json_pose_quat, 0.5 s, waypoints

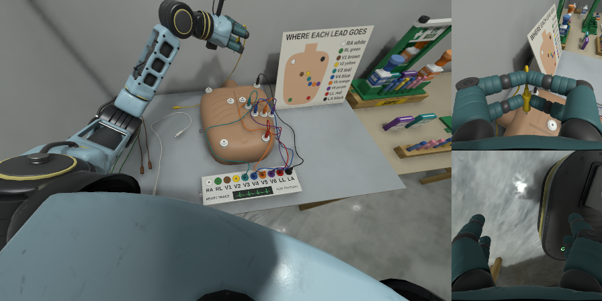R -51 -290 429, -5 0 -100, -5 100 0, 112, tips 19 -66 131, 19 66 131, -19 66 131, -19 -66 131. L 653 155 1089, 72 -57 -40, -62 -78 -1, 0, tips 19 4 108, 19 -6 107, -19 -11 108, -19 10 107. Base. Head 20 62. Camera 112 21 1359, 44 16 -88, 33 -94 0
{"right": {"position": [-0.051, -0.290, 0.429], "rotation": [0.024, 0.027, -0.999, 0.000], "gripper": 0.112, "thumb": [0.019, -0.066, 0.131], "index": [0.019, 0.066, 0.131], "middle": [-0.019, 0.066, 0.131], "ring": [-0.019, -0.066, 0.131]}, "left": {"position": [0.653, 0.155, 1.089], "rotation": [0.176, 0.790, -0.279, 0.517], "gripper": 0.000, "thumb": [0.019, 0.004, 0.108], "index": [0.019, -0.006, 0.107], "middle": [-0.019, -0.011, 0.108], "ring": [-0.019, 0.010, 0.107]}, "base": [0.000, 0.000, 0.000], "head": [0.341, 1.082]}

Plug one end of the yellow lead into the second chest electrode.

{"left": {"position": [0.589, 0.102, 1.006], "rotation": [0.354, 0.620, -0.389, 0.582], "gripper": 0.001, "thumb": [0.019, -0.004, 0.101], "index": [0.019, 0.007, 0.096], "middle": [-0.019, 0.003, 0.097], "ring": [-0.019, -0.003, 0.097]}, "head": [0.339, 1.082]}
